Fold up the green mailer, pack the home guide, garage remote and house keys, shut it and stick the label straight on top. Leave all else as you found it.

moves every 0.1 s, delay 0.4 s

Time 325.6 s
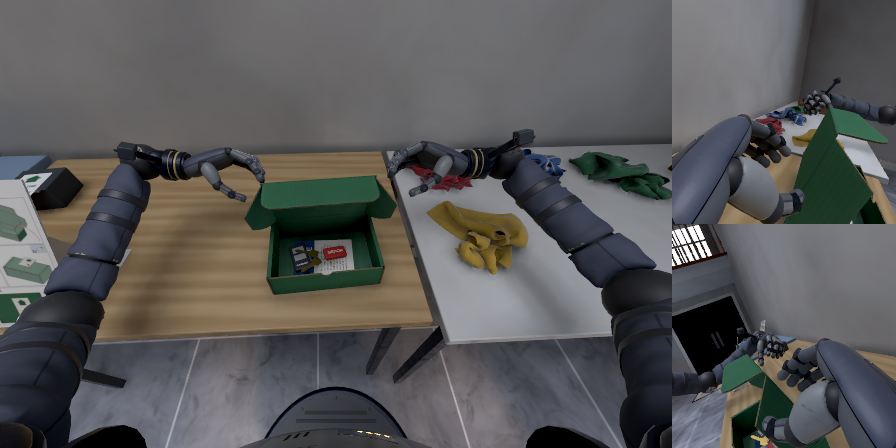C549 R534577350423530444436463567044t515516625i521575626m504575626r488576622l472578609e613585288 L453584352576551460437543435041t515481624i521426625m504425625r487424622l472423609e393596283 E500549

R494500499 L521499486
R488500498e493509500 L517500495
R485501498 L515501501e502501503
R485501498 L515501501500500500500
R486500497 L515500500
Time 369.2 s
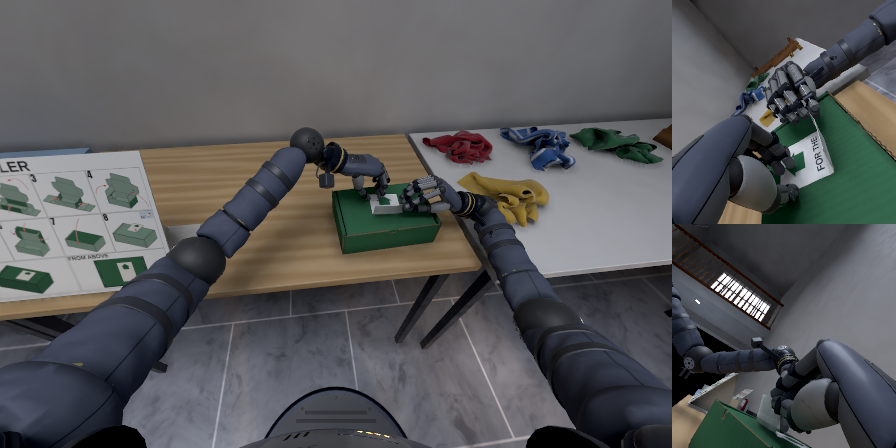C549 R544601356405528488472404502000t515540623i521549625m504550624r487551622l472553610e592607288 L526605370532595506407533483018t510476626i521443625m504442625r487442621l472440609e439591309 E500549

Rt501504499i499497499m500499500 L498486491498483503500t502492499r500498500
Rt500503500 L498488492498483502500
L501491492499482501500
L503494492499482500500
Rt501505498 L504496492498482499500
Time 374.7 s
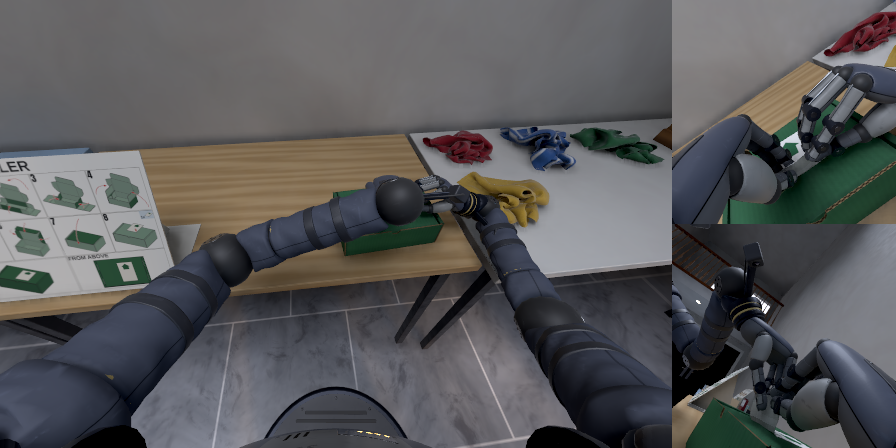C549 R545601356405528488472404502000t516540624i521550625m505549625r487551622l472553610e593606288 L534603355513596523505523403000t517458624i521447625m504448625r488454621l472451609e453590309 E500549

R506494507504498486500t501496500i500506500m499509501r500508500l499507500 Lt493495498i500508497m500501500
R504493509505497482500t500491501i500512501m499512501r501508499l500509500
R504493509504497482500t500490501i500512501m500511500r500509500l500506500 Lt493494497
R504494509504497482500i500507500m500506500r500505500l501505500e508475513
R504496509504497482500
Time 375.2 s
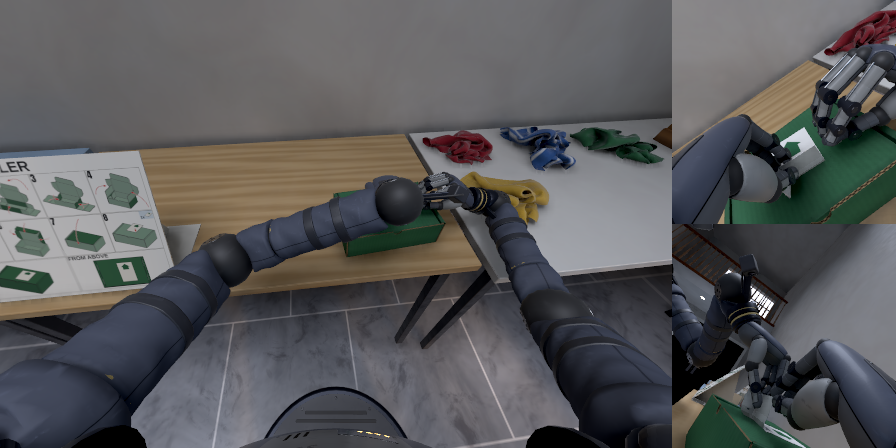C549 R551600358407534487466406500000t515542623i521551625m504550624r487552622l472554610e594603290 L533604355512597523505522403000t520456623i522445625m504451624r488454621l472451609e452590309 E500549

R502497508504498482500
R501499508504499482500
R500500508504499482500 Lt493493497
R499501508504499482500
R498503507503500482500
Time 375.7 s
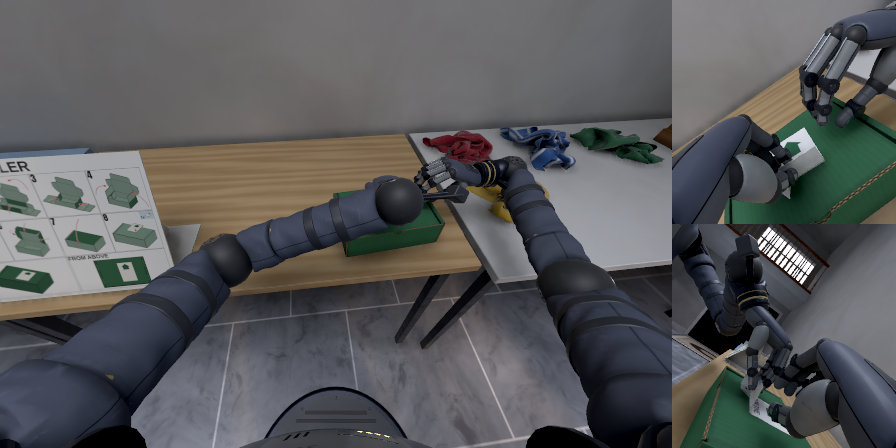C549 R554598362424563487437423491015t515532624i521562625m504562625r487562621l473564610e598591297 L533604355512597523505522403000t518457623i521446625m504451624r488454621l472451609e452590309 E500549

R497504507503500482500
R497504507503500482500
R496504507503500482500
R497505507504500482500
R497505507503500483500
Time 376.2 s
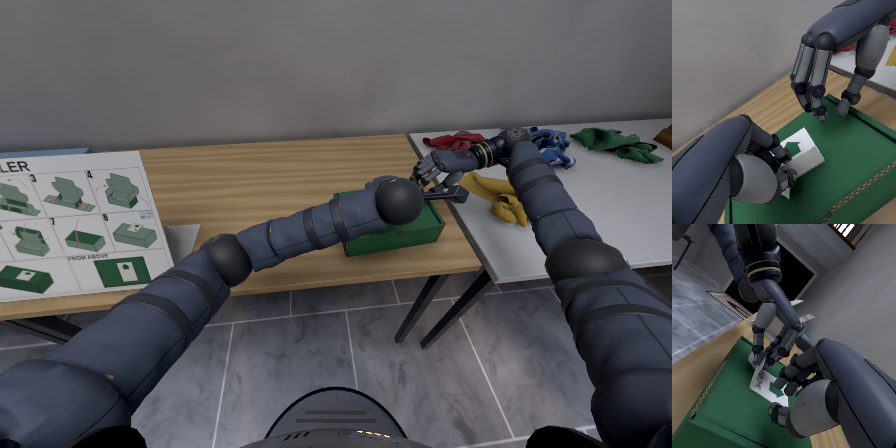C549 R555600367449586491416448486015t515532624i521562625m504562625r487562621l473564610e599582301 L533604355512597523505522403000t517457623i521446625m504451624r488454621l472451609e452590309 E500549

R498508504502500489500
R499510502
R500513500e502503498
R500512500 L500499500
R500507499 L500494502502500500500e499494503
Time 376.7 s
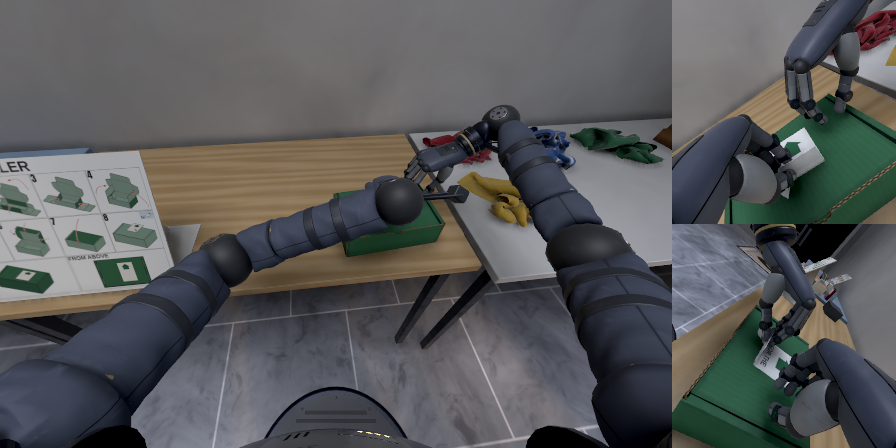C549 R554603371479598496404478483015t515532624i521562625m504562625r487562621l473564610e597577305 L533604355512597523505522403000t516457623i521446625m504451624r488454621l472451609e452590309 E500549

L501490504503500500500e498488506
R499507500t501498501 L501488506503501500500e498486507
L502488506504502501500i499509497e498486507
L501488506504502503500t496494498i499507497e499486506
Rt501497502 L501488507505503505500m501503498
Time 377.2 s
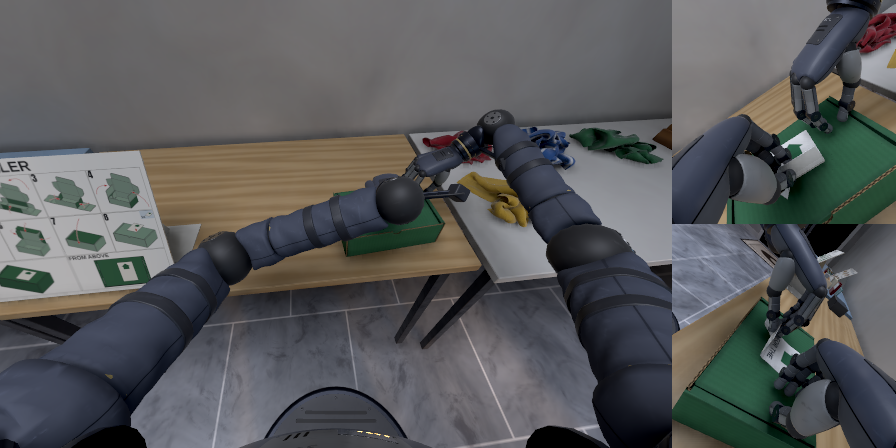C549 R554607371480598497404480483014t514533624i521562625m504562625r487562621l473564610e598577305 L533602356512596525505524403000t515457623i521446625m504451625r488454621l472451609e452589310 E500549

L501488507505505506500
Rt501496502 L501489507505506506500
L501489508506505505500
L500489508507503504500
L500489508507501502500
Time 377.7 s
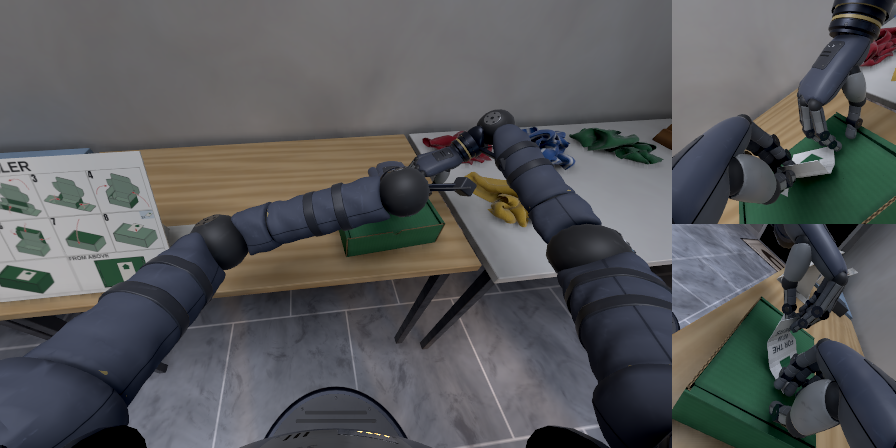C549 R554607371480598497404480483013t515533624i521562625m504562625r487562621l473564610e598577305 L534595359508594532500532405000t514457623i521448624m504449625r488454621l472451609e452582313 E500549

Rt501495501 L500489507507500500500
L500490508508499499500
L500489507509499499500t499493498i500505499m500505498
R500508500 L500489504512499499500
Rt501495500 L500489499516498499500
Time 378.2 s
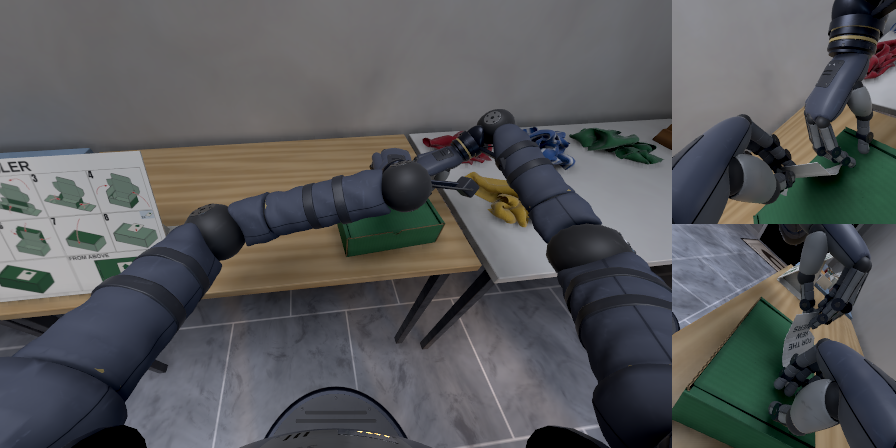C549 R554606371480598497404480483014t515533625i521562625m504562625r487562621l473564610e598577305 L534589363504591542492542410000t514457623i521448624m505448625r488454621l472451609e451577315 E500549

L500491496517498499500t500492497i499506498m500505498
R500507500t501494501 L501494494518498499500
R500501500 L501498494518498499500
R500495500t501494502 L501501493518498499500
R500489500 L501504491518498499500
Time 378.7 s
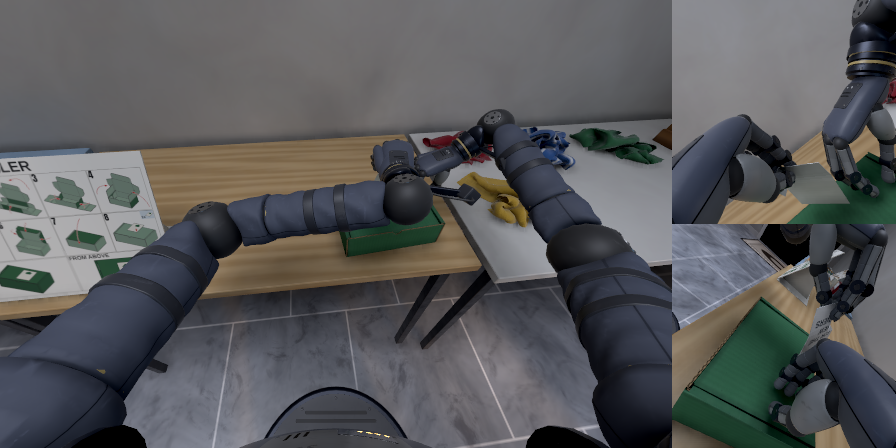C549 R554606371480598497404480483014t515533624i521562625m504562625r487562621l473564610e598577305 L534582365504578562495562422000t514458624i521448625m504449626r488454621l472451609e451576315 E500549

R501485500500500500500t500495500i500505500m500505501r500505500l500505500 L501506490518498500500
R504482504501500495500t499494499i500509500m500509500r500509500l500509500 L501507490518498500500
R507481509502500489500t499496499 L501507490518498499500e505513494
R509481512502500486500m500505500l500505500 L501508490518499499500e505520491
R509483511502500487500 L501508491516499499500t501491497m501505497e504522490
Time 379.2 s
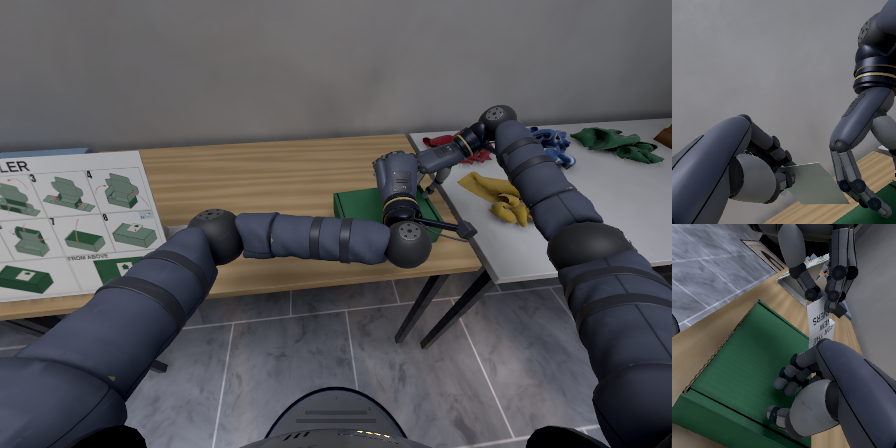C549 R554604371480598496404480483019t516527625i521562625m504562625r487562621l473564610e598576305 L534581361503554584498584446000t514458624i521448625m504449626r488454621l472451609e451579314 E500549

R505488507502500492500 L501505494510499500500e503514493
hold
R501500500
L500501500500500500500
hold
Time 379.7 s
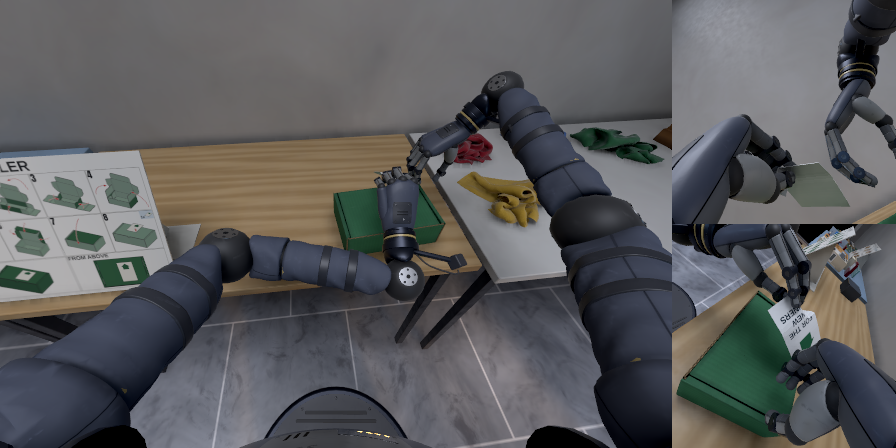C549 R559594376499600500401499483033t515523624i521571625m504571625r487571621l473573610e595566309 L535583357501526597500597474000t514458624i521448625m504450625r488454621l472451609e453587310 E500549

hold
hold
Lt502491497
L499500500
hold
hold
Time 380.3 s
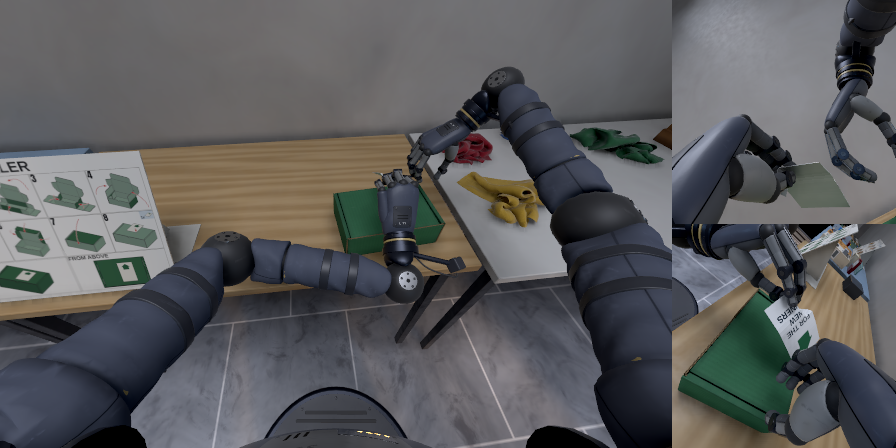C549 R559594376500600500401500483033t515523624i521571625m504571625r487571621l473573610e594565309 L534584357500524597500597476000t514458624i521448625m504449625r488454621l472451609e454589309 E500549

hold
Le499507497
Le498519490
L500501500e498528483
Le499531480
L500500500t502490497i500506497e501530478
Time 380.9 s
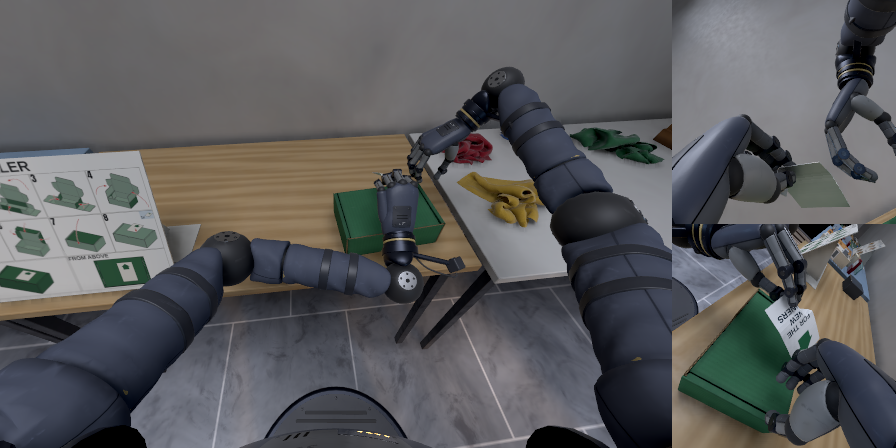C549 R559594376500600500401500483033t515523624i521571625m504571625r487571621l473573610e595565309 L534584357500524597500597476000t514458624i521448625m505450625r488454621l472451609e453589309 E500549

Lt502491497m500505498e502529477
Le503524479
Lt502491497
hold
hold
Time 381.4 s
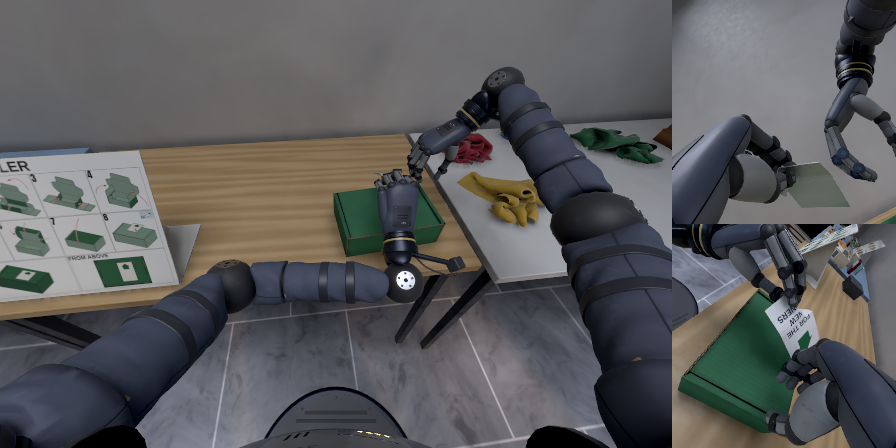C549 R559594376500600500401500483033t515523624i521571625m504571625r487571621l473573610e595565309 L534584357500525597500597475000t515458624i521448625m505450625r488454621l472451609e453602301 E500549

hold
Le499496504
Le497486513
Le497477520
Le498473522
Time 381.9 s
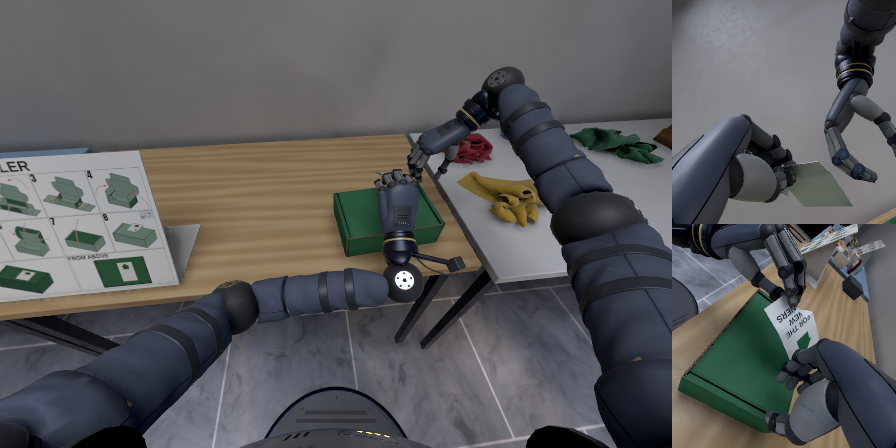C549 R559594376500600500401500483033t515523624i521571625m504571625r487571621l473573610e594565309 L534584357500524597500597476000t515457624i522448625m504451625r488454621l472451609e454608296 E500549

Le499472520
L500500500e501472518
R499502501500499500500 L499504499501497496500e508485508
R497504503499498500500 L500509499502493490500e517502496
R497503503499498499500 L500512498502491488500
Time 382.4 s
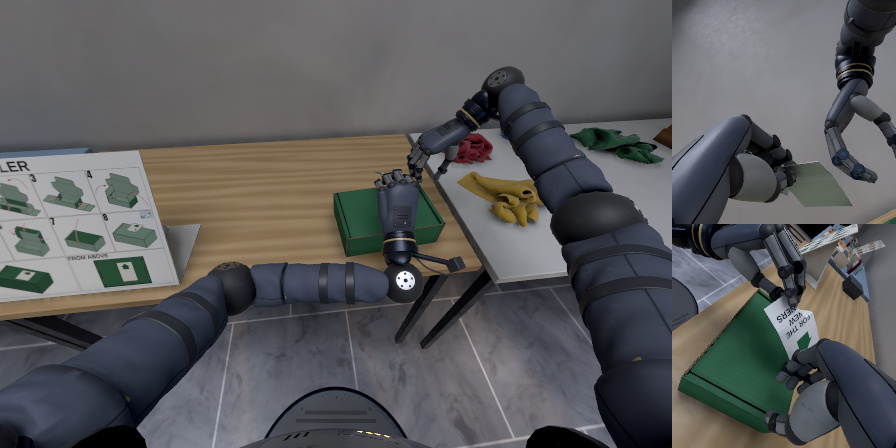C549 R559594376500600500401500483033t515523624i521571625m504571625r487571621l473573610e595565309 L534584357500524597500597476000t515457624i522448625m504451625r488454621l472451609e453600303 E500549

R498501501 L500512498502491487500
L500512498502491487500
L500512498502491487500t503492497
L500512498502491488500
L500512499502491488500e524502490
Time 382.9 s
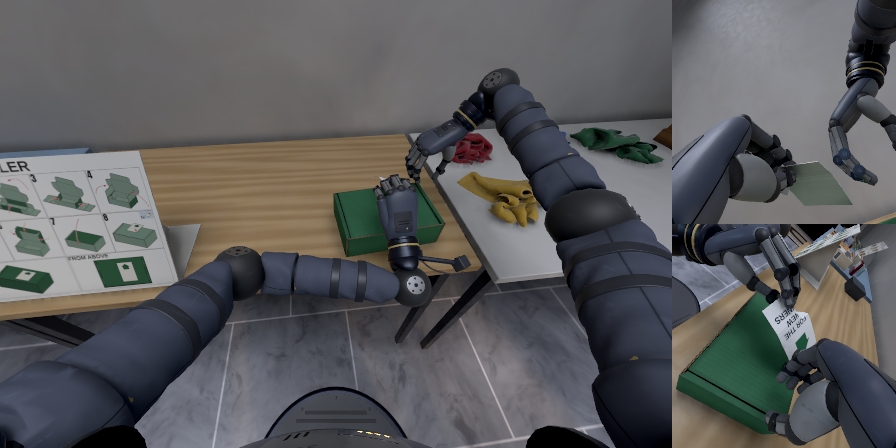C549 R558595377500600499402500481033t515523624i521571625m504571625r487571621l473573610e592564311 L534587356495522597513597479000t515457624i522448625m504451625r488454621l472451609e459595305 E500549

L500507499502494491500e517498495
R500500500 Lt503491497
hold
Li499507497
L500501500
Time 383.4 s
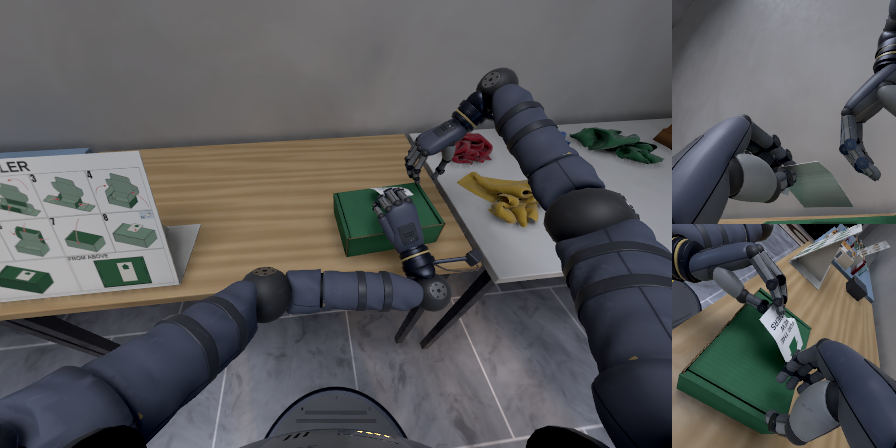C549 R558595377501600499402501481033t515523624i521571625m504571625r487571621l473573610e592564311 L533593355484520597538592487000t516457624i522448625m504451625r488454621l472451609e471600298 E500549

hold
R499500500 L499500500 B500500499
R498500500 B500500497
R497500500500499500500 L497499500500499500500 B501500494
R496500500 L497500500 B502500491
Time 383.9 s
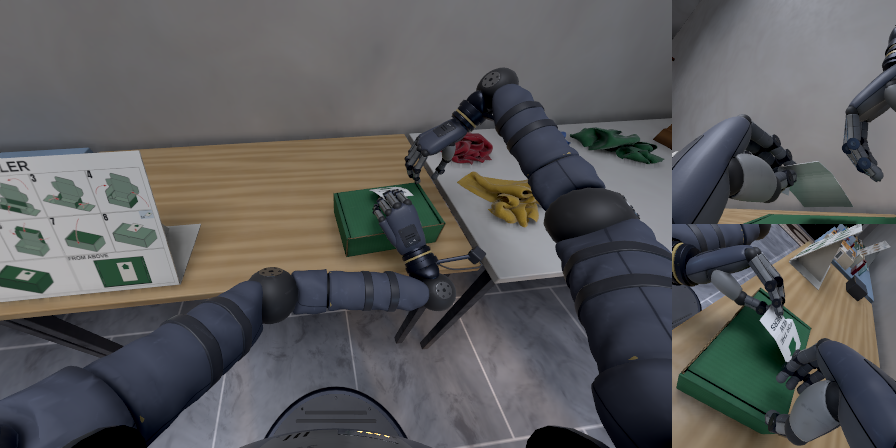C549 R558595377501600499402501481033t515523624i521571625m504571625r487571621l473573610e592564311 L533594355483520596541591489000t516457624i522448625m504451625r488454621l472451609e472599298 E500549

R494500500500499501500 L495500500500499500500 B502500488
R491500501500498501500 L493500499500498500500 B503500485
R488500501501498500500 L490500498500498500500 B503500483
R486500501501498500500 L488500499500497500500e492506498 B504500481
R484500501500497500500 L486500500500497500500e491509496 B504500480
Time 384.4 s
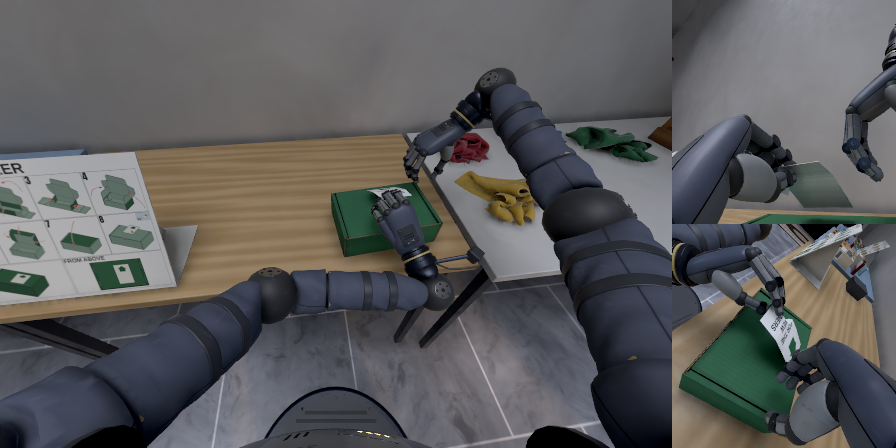C549 R557595377501600499402501480033t515523624i521571625m504571625r487571621l473573610e592564311 L532594355482520596541591489000t516457624i522448625m504451625r488454621l472451609e472600298 E500549

R481500502500496500500 L485500499500497500500e490510495 B504500478
R479500502500496500500 L482501499500496500500e489510495 B504500477
R478500502500496500500 L481500499500496500500e489510495 B504500477
R477499502500496500500 L481500499500495500500e488510496 B504500477
R476500502500496500500 L481500499500495500500e488509496 B504500478
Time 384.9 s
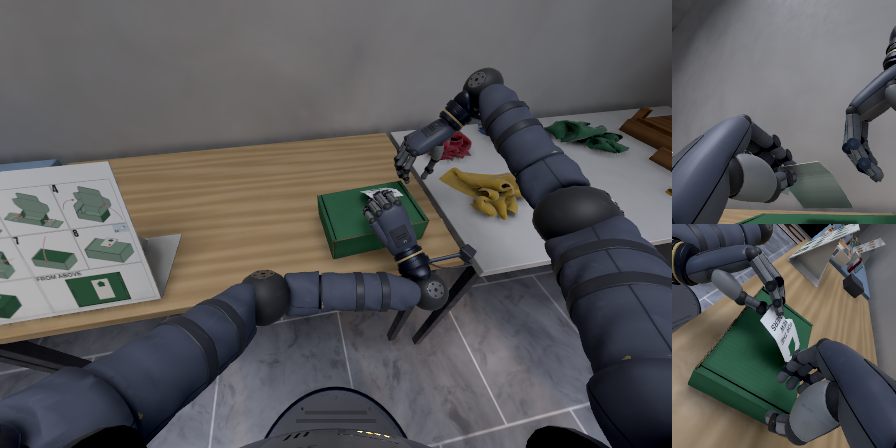C549 R551595377500600500403500476033t515523624i521571625m504571625r487571621l473573610e588564313 L527594355478520595542590491000t516457624i522448625m504451625r488454621l472451609e468602297 E500549

R476500502500496500500 L480500499500496500500e488509495 B504500479
R477500502500496500500 L481499499501496500500e488507495 B504500480
R478500501500496500500 L482500498501496500500e489507496 B503500482
R480499501500496500500 L483500498500496500500e490506497 B503500484
R481499501500497500500 L484500499500496500500e490505497 B502500487
